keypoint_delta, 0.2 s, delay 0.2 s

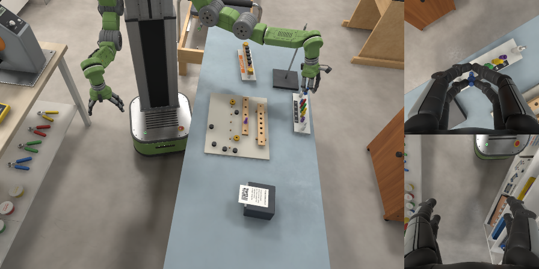R -402 1081 901, 0 100 0, 98 0 18, 126, tips 18 -74 147, 18 74 147, -18 74 147, -18 -74 147. L 578 1011 1005, 27 94 -21, -63 0 -78, 0, tips 18 7 146, 18 -7 146, -18 -12 147, -18 12 147. Base. Camera 1143, 4 82 58, 100 -5 0

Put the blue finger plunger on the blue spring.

R500500500500500500500500500i500500500m500500500r500500500 L501535498501500501501500501t500499499i500503499m500507498r500493498
